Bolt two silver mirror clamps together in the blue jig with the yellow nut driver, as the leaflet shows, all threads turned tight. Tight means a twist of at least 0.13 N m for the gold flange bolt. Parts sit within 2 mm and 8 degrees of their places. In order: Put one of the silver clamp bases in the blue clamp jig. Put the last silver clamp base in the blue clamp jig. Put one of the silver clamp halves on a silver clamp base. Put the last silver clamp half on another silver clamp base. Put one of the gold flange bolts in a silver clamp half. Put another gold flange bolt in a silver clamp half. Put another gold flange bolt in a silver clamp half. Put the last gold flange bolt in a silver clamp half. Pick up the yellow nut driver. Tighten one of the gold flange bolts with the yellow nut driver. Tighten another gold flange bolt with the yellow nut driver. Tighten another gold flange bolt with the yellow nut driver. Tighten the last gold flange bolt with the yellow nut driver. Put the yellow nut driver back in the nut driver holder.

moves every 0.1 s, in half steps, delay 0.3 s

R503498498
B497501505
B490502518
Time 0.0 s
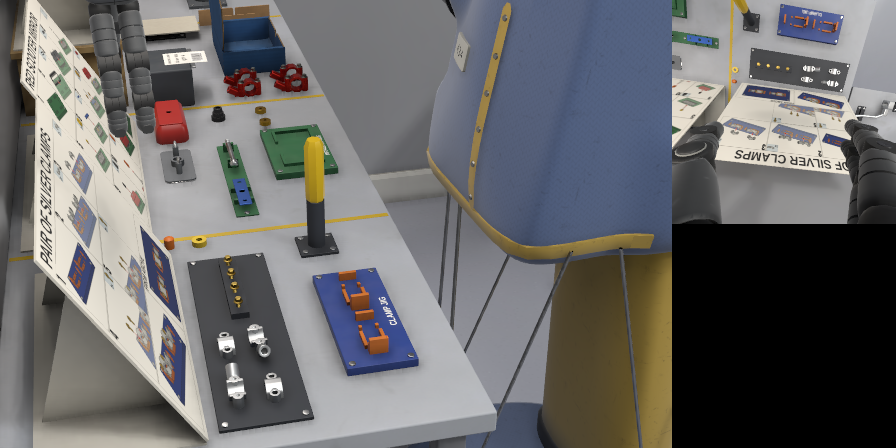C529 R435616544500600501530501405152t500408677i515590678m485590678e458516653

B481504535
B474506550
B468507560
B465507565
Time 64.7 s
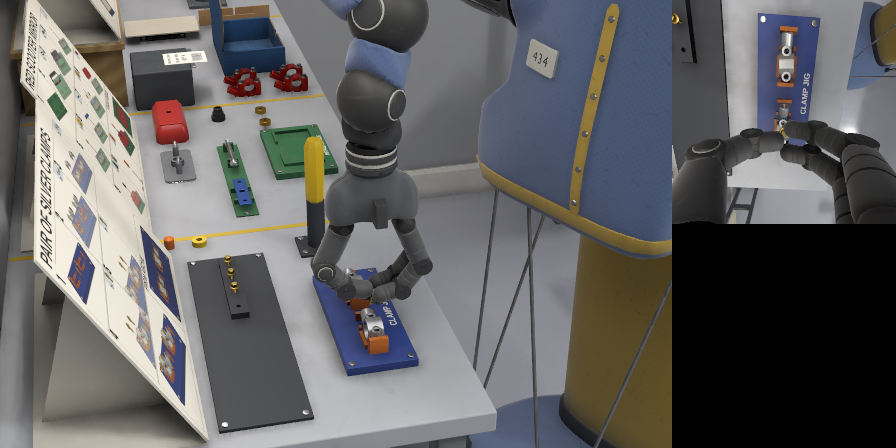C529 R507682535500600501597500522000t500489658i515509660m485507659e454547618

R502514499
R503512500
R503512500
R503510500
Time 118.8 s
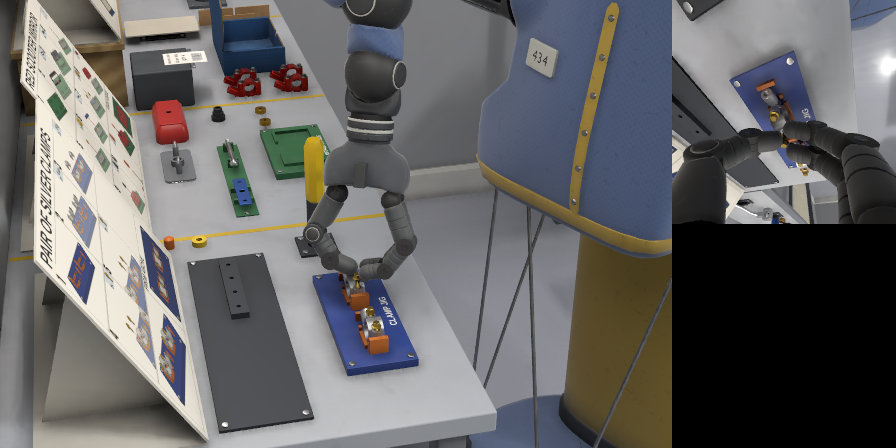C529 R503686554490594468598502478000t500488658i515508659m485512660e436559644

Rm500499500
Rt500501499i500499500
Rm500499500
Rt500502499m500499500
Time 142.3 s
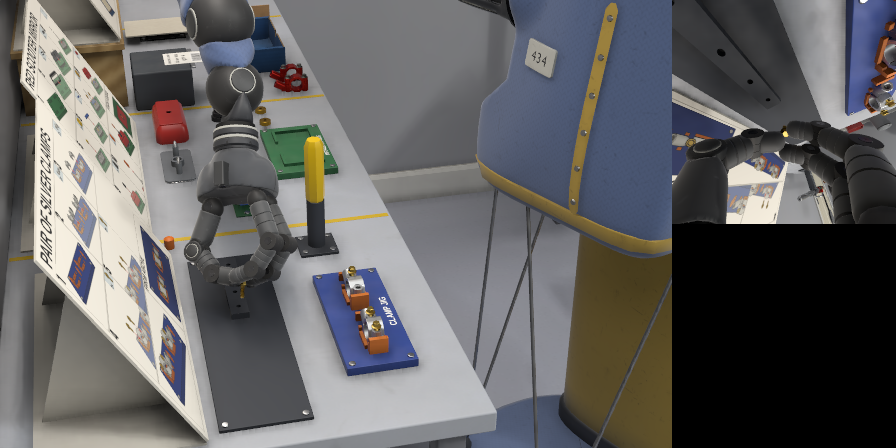C529 R465683546503576436593474474000t500490658i515512660m485505660e427579697

R548494502525484507500e511444430
R550496501526482506500e515440422
R550496501528480504500t500501499i500498499
R551496502528480504500t500502499m500499499
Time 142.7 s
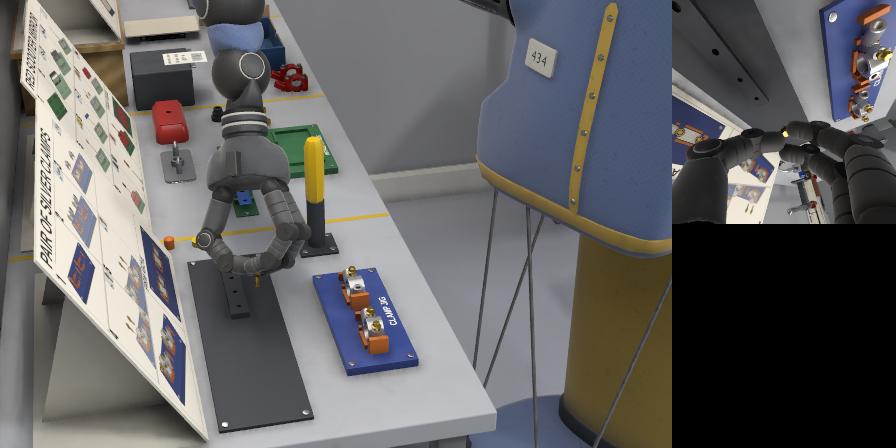C529 R472681547506584446596479479000t500489658i515512660m485505660e429569686

R551496502526482506500
R551496502527482507500t500502499i500498499m500498499
R551498502529482506500e534452407
R552496500528480504500e538454409
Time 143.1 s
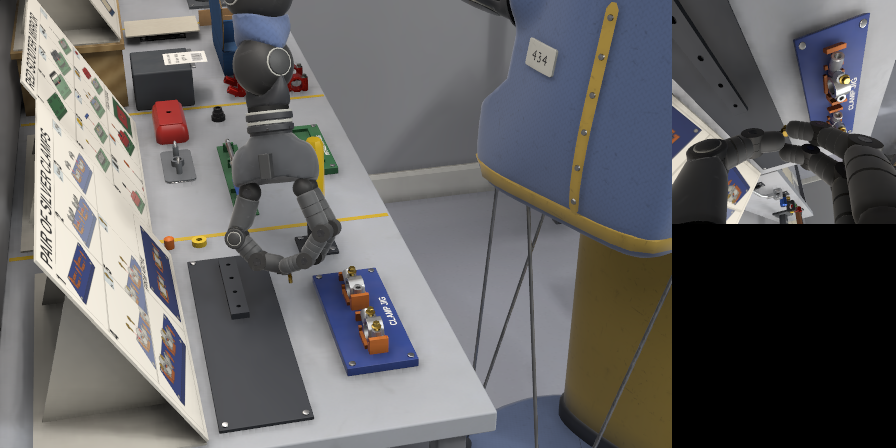C529 R483681548509593464599486490000t500490658i515511660m485505659e434557669

R552496500526480506500
R550498501526482506500
R546498502524484505500
R538498502520486503500
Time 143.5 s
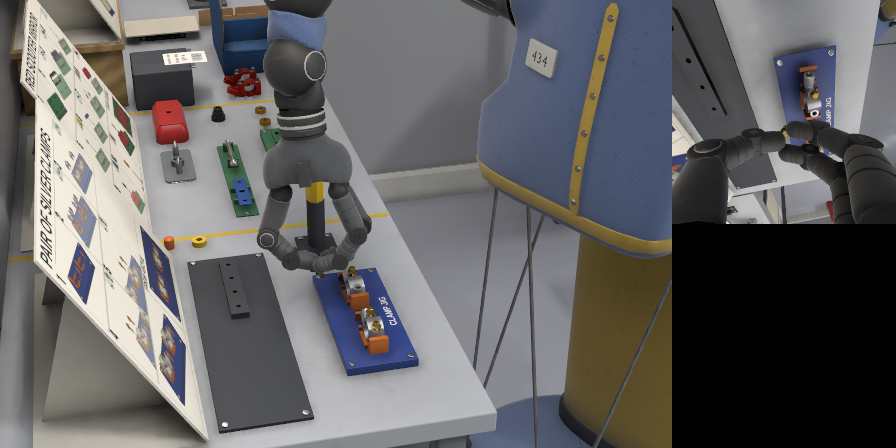C529 R492681549509598482600491500000t500490658i515511660m485504659e440549654

R528504502514490502500t500501500m500499500
R516508501508496501500m500500501
R507510500
R504508499
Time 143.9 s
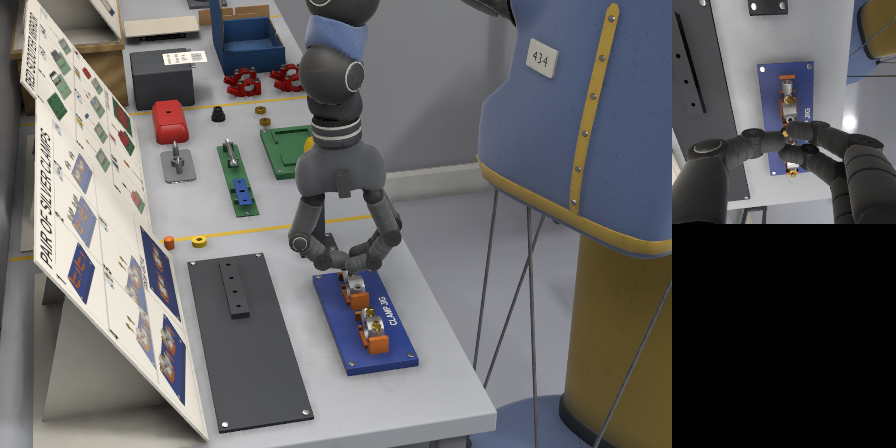C529 R501681550506600499599494511000t500490658i515511660m485504659e448543637

R504504499
R503500500
hold
hold
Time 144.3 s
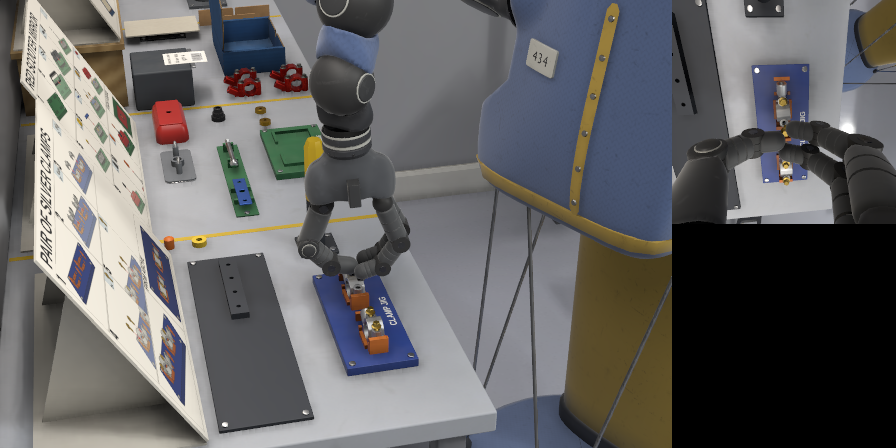C529 R503683551506600502599494513000t500490659i515511660m485505660e450544632

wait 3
R503498498501498502500
R503500498500498503500e505494494
R503504500499500506500
R504504502497500507500
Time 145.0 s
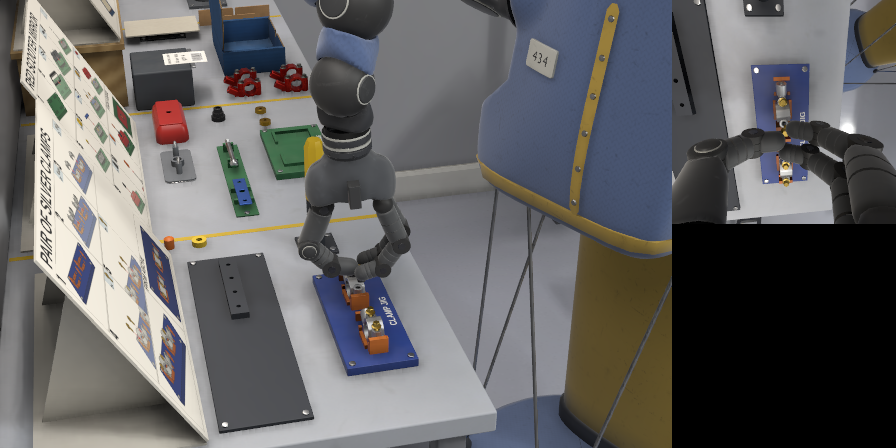C529 R503683551505600503599494513000t500490659i515511660m485505660e450544632

R503506500496500508500
R502506499496500508500
R503504500497500507500
hold
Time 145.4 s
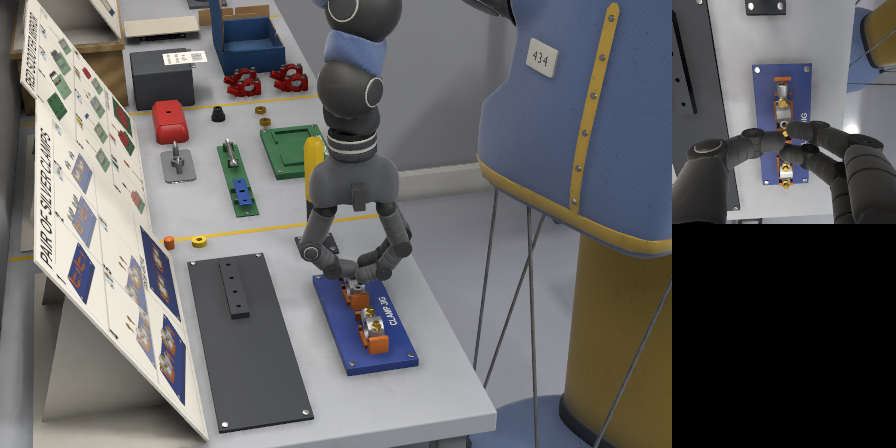C529 R503684551501600501599499513000t500490659i515511660m485505660e451542630

hold
hold
hold
hold
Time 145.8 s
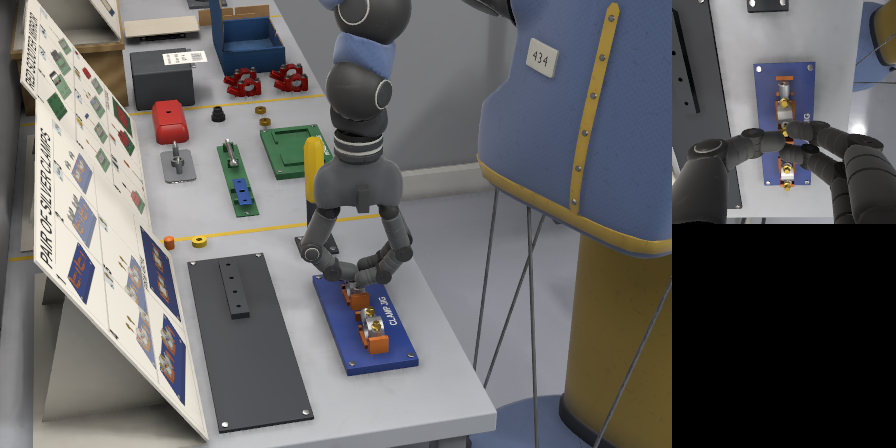C529 R502685551498600499599502514000t500490659i515511660m485505660e452542629

Rt500502499i500499500m500499499
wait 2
R504500499
R504502499
hold
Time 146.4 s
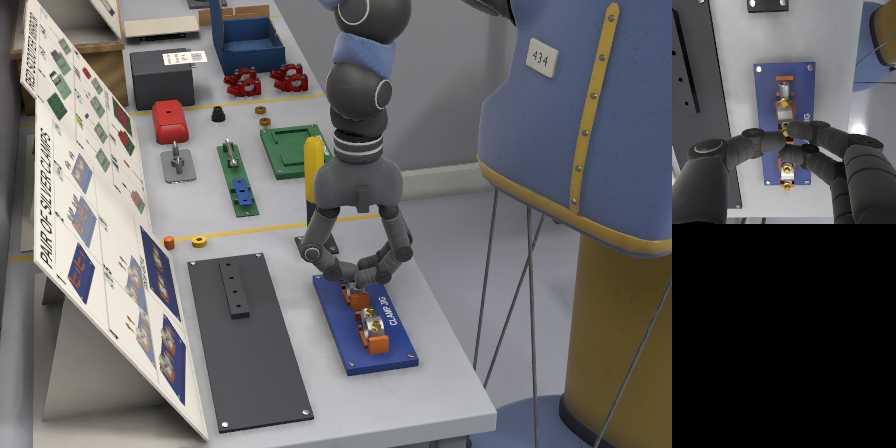C529 R502685551498600499599502514000t500490658i515512660m485504660e452542629

R502500499
R502502499
R503504500
R503504500
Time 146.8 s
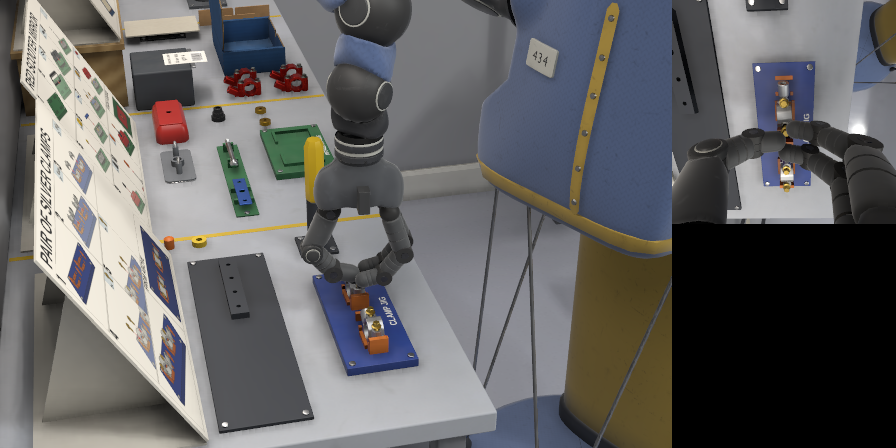C529 R503686551498600500599502514000t500490658i515512660m485504660e452542628

R503504500
R502504499
hold
hold
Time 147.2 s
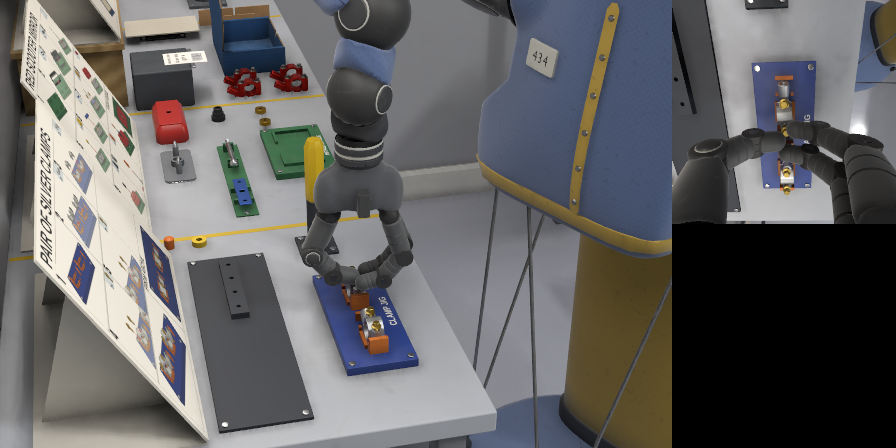C529 R503687551498600499599502514000t500490658i515512660m485504660e452543628

R503498500
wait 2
Rt500501500i500499500
Rt500499500i500499500
Rt500498500i500502500m500502500
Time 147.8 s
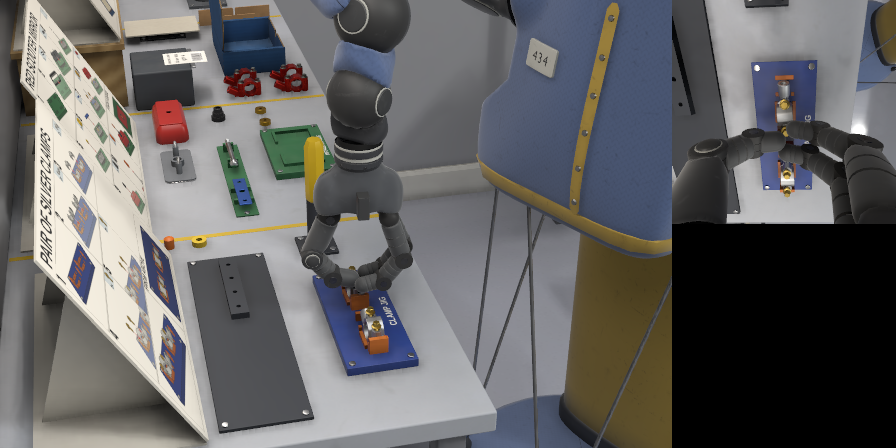C529 R503688551498600499599502514000t500490658i515512660m485504660e452543628

Rt500497500i500503500m500503500
Rt500496500i500505500m500505500
Rt500494500i500506500m500510500
Ri500503500
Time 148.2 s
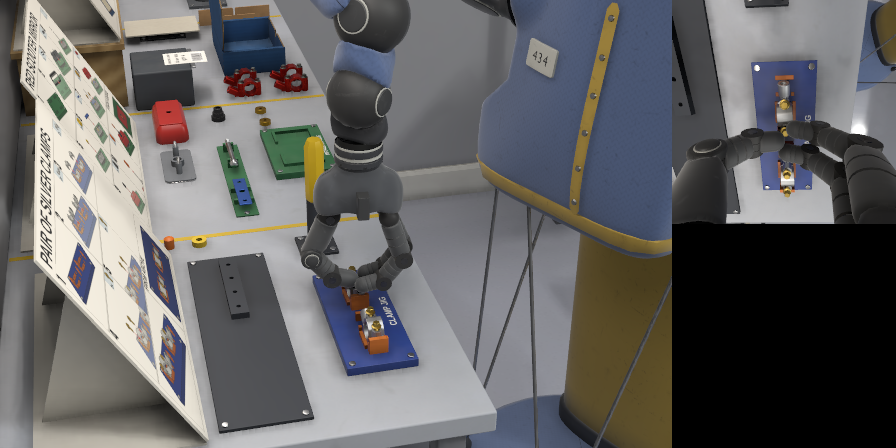C529 R503688551498600499599502514000t500488659i515513660m485506660e452543628

Ri500500499
Ri500499500
hold
hold
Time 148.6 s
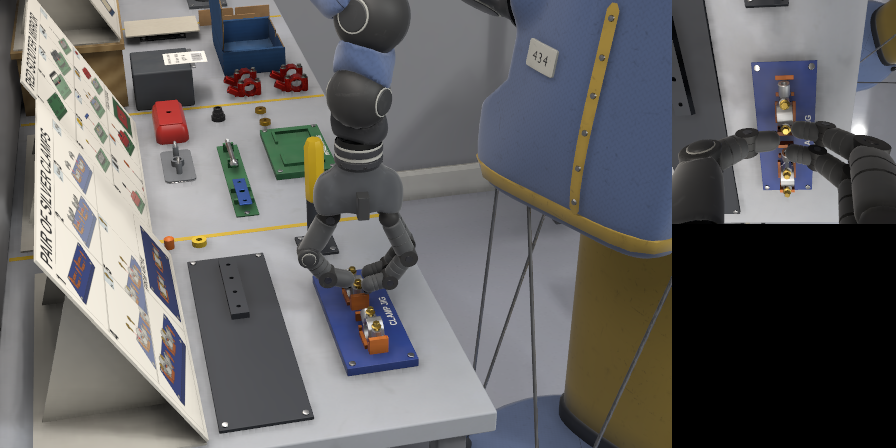C529 R503688551498600499599502514011t500483659i515517660m485515660e452543628

hold
R503488500t500492500i500508500m500509500
R503476500t500485501i500514500m500515500
R502456506501496502500
R501444514501494502500e511462539
R498446531500488500500
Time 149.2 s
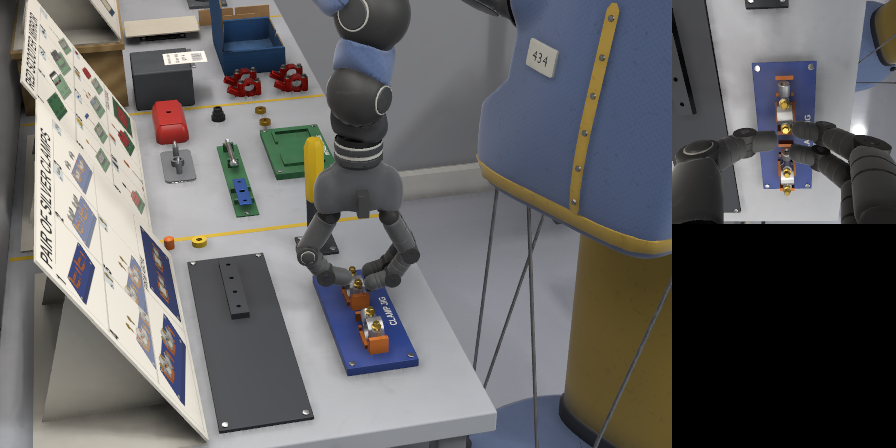C529 R503686551498600499599502514024t500476659i515522660m485522660e452542629

R492460547502480499500t500499499
R488478568502474499500t500500499
R485492578502470499500e483494579
R487496584502466499500e485496582
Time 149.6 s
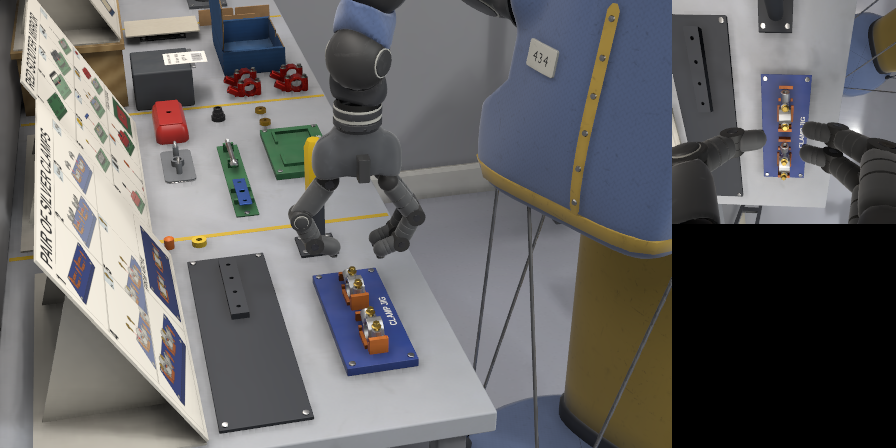C529 R502676556498600499598502521040t500468659i515530660m485530660e454536636

R488496583502466499500e485500582
R490498574502472499500e485504575
R490498561503476500500
R493498542503482500500
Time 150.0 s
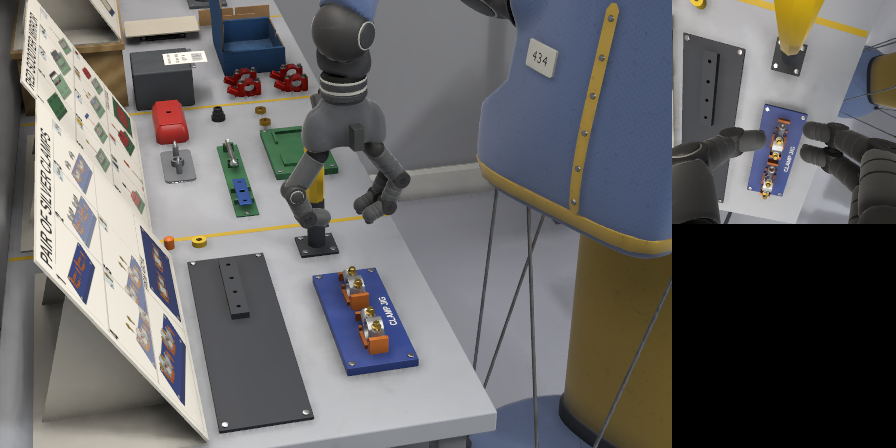C529 R497674575499600499589501545040t500468658i515530660m485530660e450534657

R496498525503490500500
R501498512
R502498503500498500500
hold
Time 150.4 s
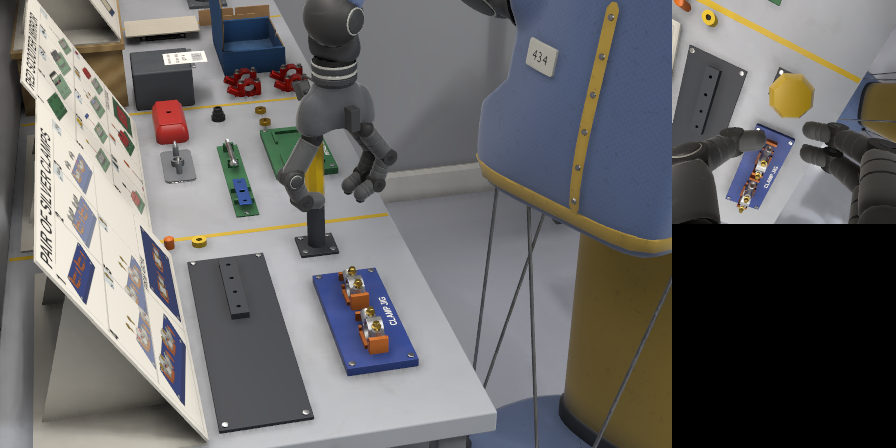C529 R495674585499600500582501557040t500468658i515530660m485530660e448534667

hold
hold
hold
hold
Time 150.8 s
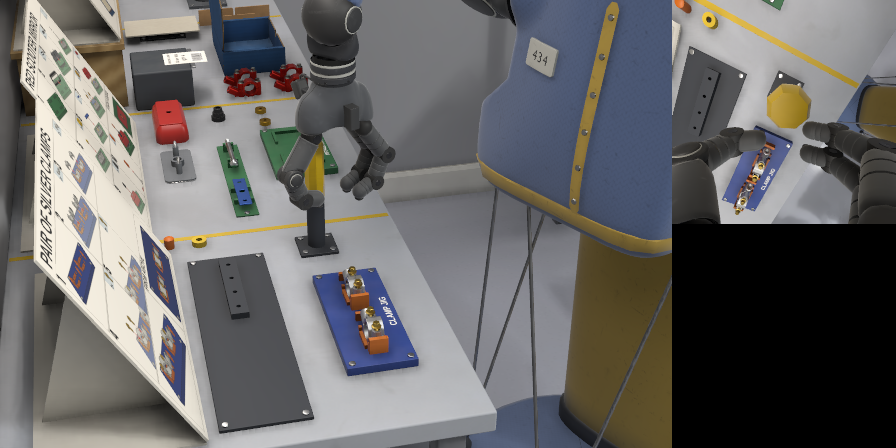C529 R495674585499600500582501558040t500468658i515530660m485530660e448534668

R501498504
R494498512
R485498523
R479496532
R477496536e494510554
R477496534502502499500e498508551
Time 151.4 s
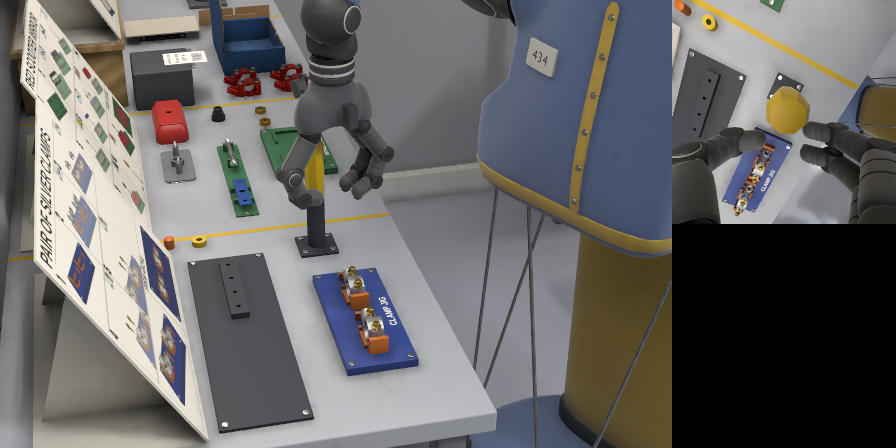C529 R494674587499600500582501558040t500468658i515530660m485530660e447535672

R483498525
R491498514
R497498507
hold
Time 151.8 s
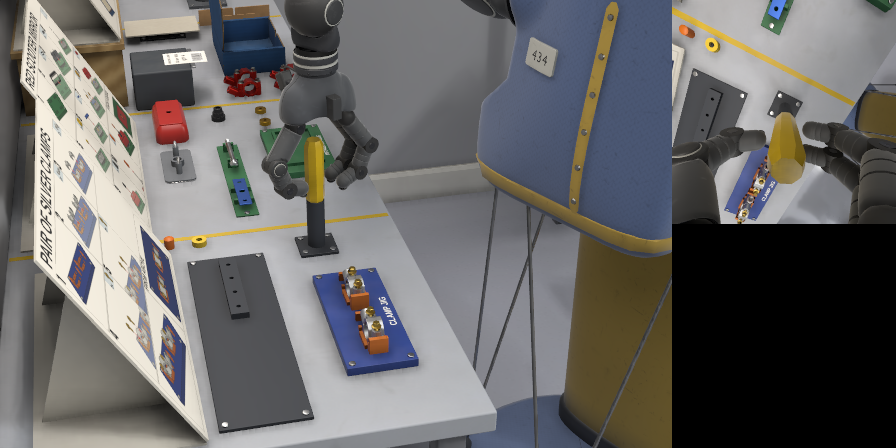C529 R488674594500600500582500557040t500468658i515530660m485530660e446537682

hold
Rt500509500i500491500m500492500
Rt500513500i500488500m500488500
Rt500508500i500492500m500492500
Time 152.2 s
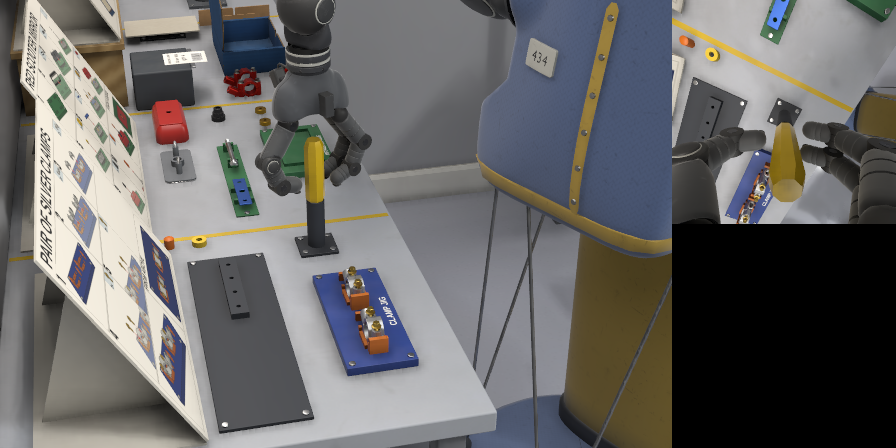C529 R487674596500600500582500557040t500468658i515530660m485530660e446537683

Rt500500499i500500499m500500499
Rt500500499i500500499m500500499
Rt500500499
hold
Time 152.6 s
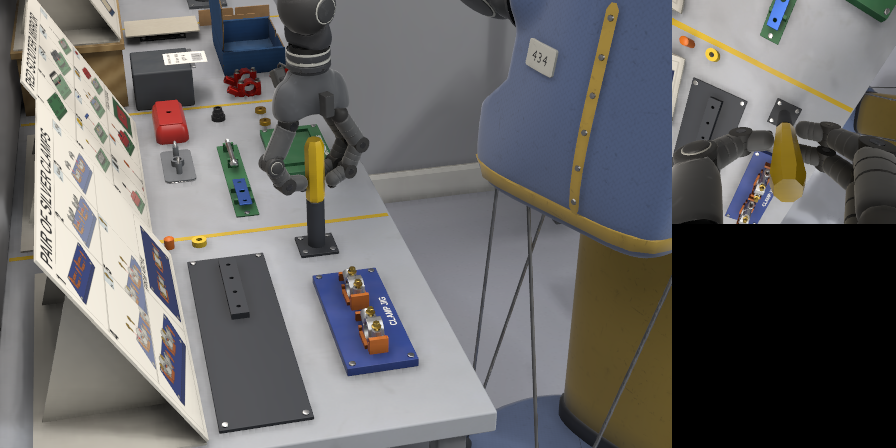C529 R487674596500600501582500557021t500478659i515521660m485522660e446537683

Rt500502501i500497501m500498501
Rt500500501i500500501m500501501
Rt500501500i500499500m500499500
Rt500503499i500498499m500498499
R503492500t500504498i500498498
R503482500i500497499m500497499
R504464499t500503499i500497499m500496499
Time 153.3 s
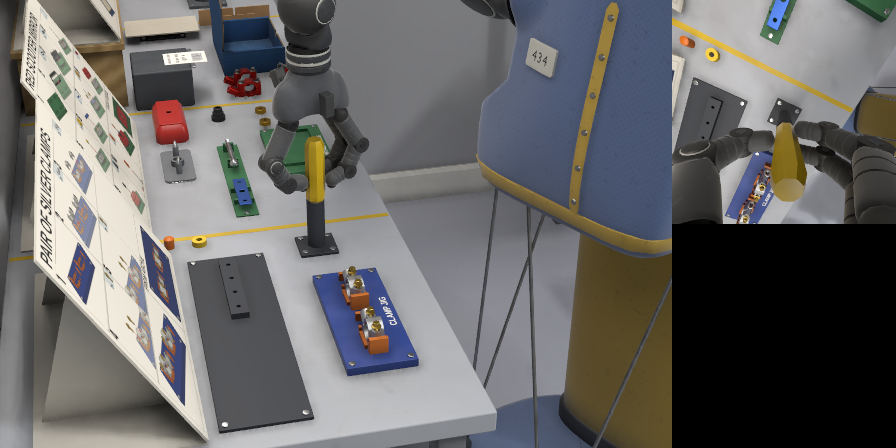C529 R487674596500600501582500557021t500478658i515521660m485522660e446537683

R504446499t500503499
R503432498i500497499e526472536
R502428499e530468538
R502438499t500504499i500497499e523476532
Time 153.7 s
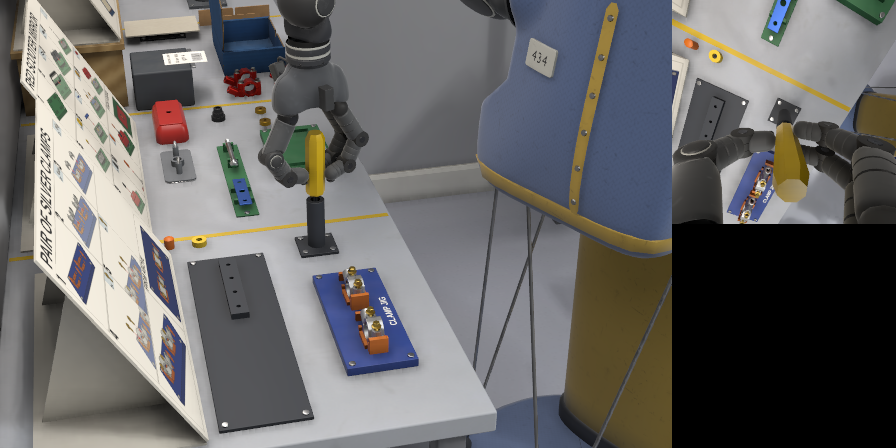C529 R487671596500600500582500557019t500479658i515520660m485521660e447536685

R502456499e514488522
R503476500e507496513
Re500500507
R504496499
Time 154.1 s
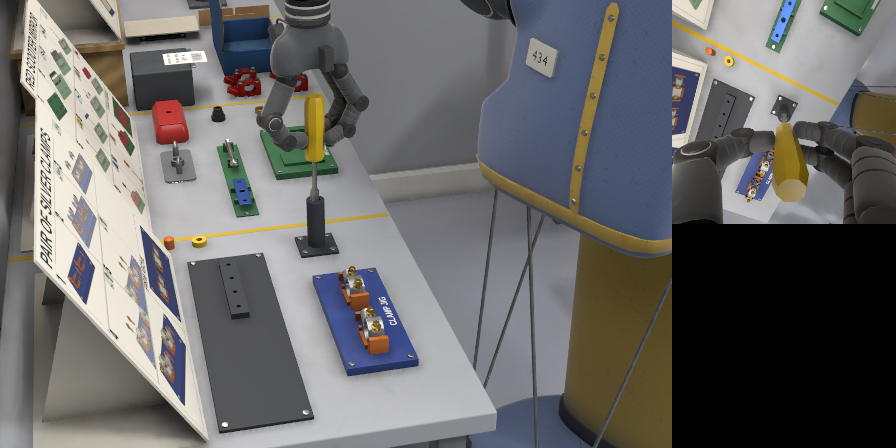C529 R487657596500600500582500557019t500479658i515520660m485521660e453529692

Ri500496498m500495498
hold
R502498499500496500500
R502498499500488500500
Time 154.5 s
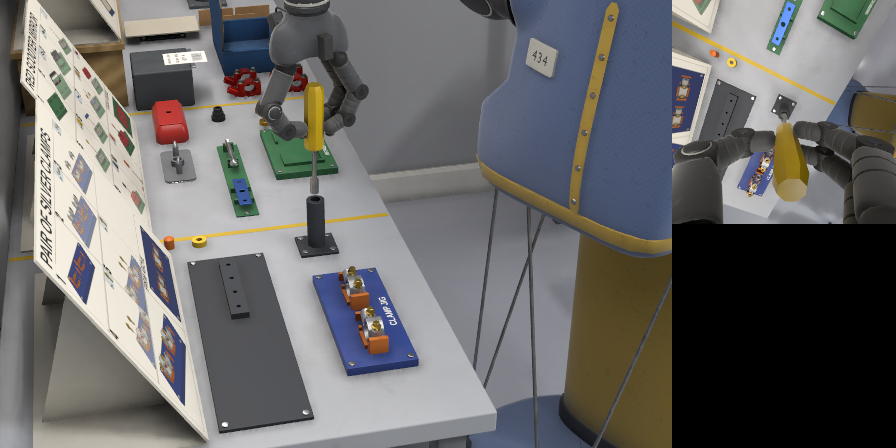C529 R487654596500600501582500557018t500479658i515520660m485521660e455528693

R506498491500478500500
R509496479500466500500
R513496463500454500500e503490463
R518498447500442500500e505486445
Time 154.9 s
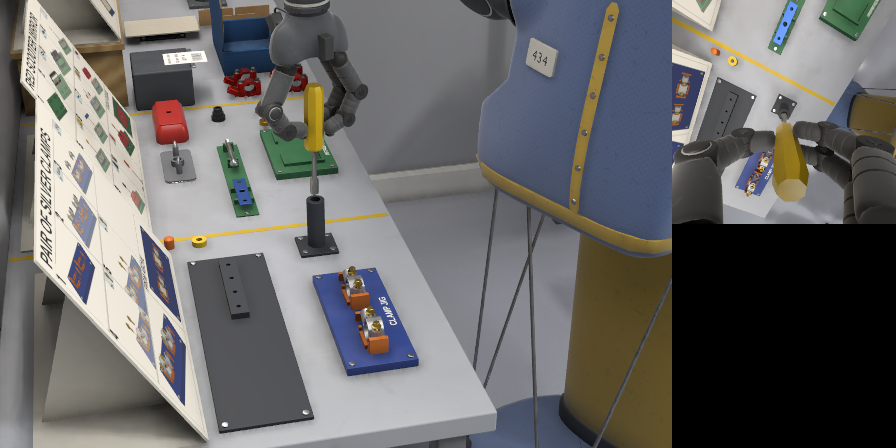C529 R487654595500600501579500562018t500479658i515520660m485521660e454528692

R522498432498432501500e506486429
R525498422498424501500e507488418
R528496413500418500500e512486410
R529496407500412500500e518486403
